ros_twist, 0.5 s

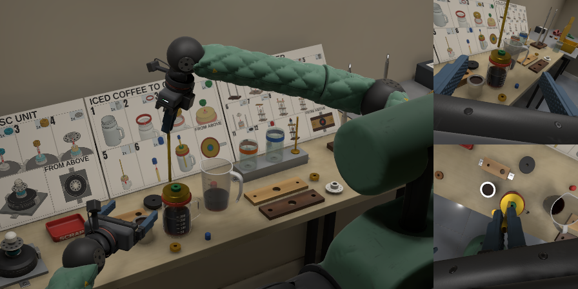R 860 32 1120, 21 15 -97, 58 -81 0, 7. L 711 203 1012, 60 -80 -7, -80 -60 0, 100. Base. Camera -573 736 1979, 75 -44 -50, -51 -86 1

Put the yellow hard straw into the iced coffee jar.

right_twist: {linear: {x: -0.014, y: -0.020, z: -0.010}, angular: {x: 0.00, y: 0.00, z: 0.00}}
right_gripper: {position: 0.004}
left_twist: {linear: {x: 0.000, y: 0.001, z: 0.000}, angular: {x: 0.00, y: 0.00, z: 0.00}}
left_gripper: {position: 0.100}
cmd_vel: {linear: {x: 0.000, y: 0.000}, angular: {z: 0.000}}
